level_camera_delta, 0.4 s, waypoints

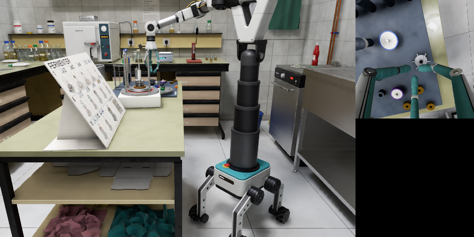R -183 251 1886, 0 100 0, 71 0 70, 19, tips 0 -16 199, 14 8 200, -14 8 200. Base. Camera 1157, 0 30 95, 100 0 0

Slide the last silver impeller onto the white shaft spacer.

R500512518501502501501t500500500i500500500m500500500 B500500500
